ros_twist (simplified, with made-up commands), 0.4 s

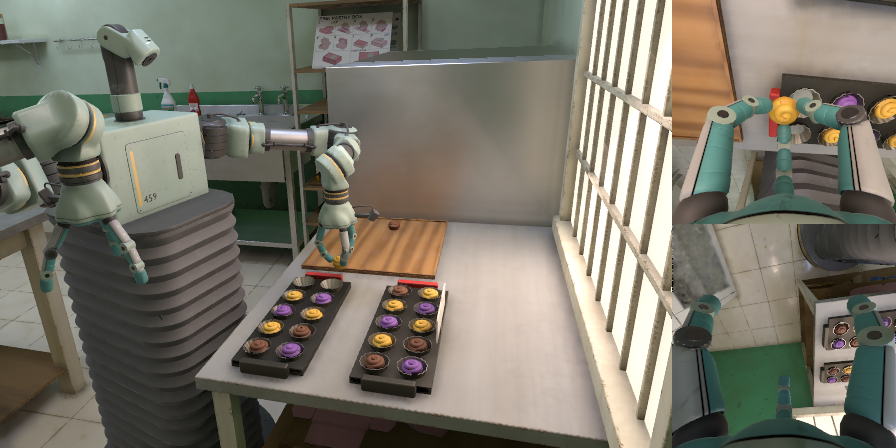R 331 -321 279, 0 0 -100, 37 93 0, 142, tips 0 -82 147, 71 41 147, -71 41 147. L 424 240 87, 0 0 -100, 78 -62 0, 32, tips 0 25 146, 21 -12 146, -20 -11 146. Base. Camera 1075 -744 623, -52 78 -35, 84 54 -5

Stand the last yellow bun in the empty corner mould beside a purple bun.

right_twist: {linear: {x: 0.000, y: -0.001, z: 0.000}, angular: {x: 0.00, y: 0.00, z: 0.00}}
right_gripper: {position: 0.142}
right_thumb: {thumb_x: 0.000, thumb_y: 0.000, thumb_z: 0.000}
right_index: {index_x: 0.000, index_y: 0.000, index_z: 0.000}
right_middle: {middle_x: 0.000, middle_y: 0.000, middle_z: 0.000}
left_twist: {linear: {x: -0.010, y: -0.066, z: -0.026}, angular: {x: 0.00, y: -0.02, z: -0.04}}
left_gripper: {position: 0.017}
left_thumb: {thumb_x: 0.000, thumb_y: 0.000, thumb_z: 0.000}
left_index: {index_x: 0.000, index_y: 0.000, index_z: 0.000}
left_middle: {middle_x: 0.000, middle_y: 0.000, middle_z: 0.000}
cmd_vel: {linear: {x: 0.000, y: 0.000}, angular: {z: 0.000}}
